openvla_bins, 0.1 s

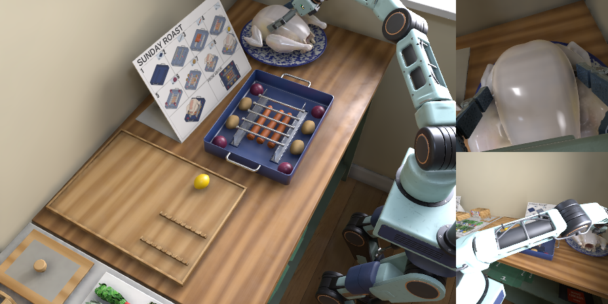R 183 -494 1752, -60 20 77, 47 -69 55, 138. Base. Camera 1148, 0 -63 -78

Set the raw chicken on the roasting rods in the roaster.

128 130 131 128 128 128 254 128 128 128
